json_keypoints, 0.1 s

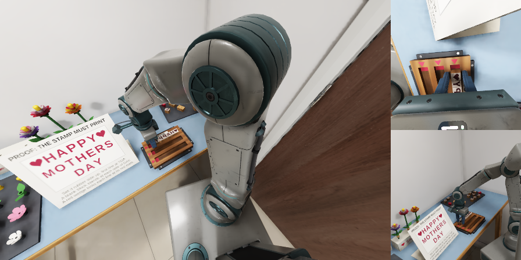R 356 224 35, 0 0 -100, 95 30 0, 32. Camera -4 129 530, 59 -18 -79, -28 -96 0
{"arm": {"points": [356.8, 224.1, 155.2, 331.5, 216.6, 35.3, 380.9, 232.3, 35.1]}}

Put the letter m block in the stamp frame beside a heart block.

{"arm": {"points": [363.6, 219.1, 175.1, 338.2, 212.0, 55.2, 387.8, 226.9, 55.0]}}
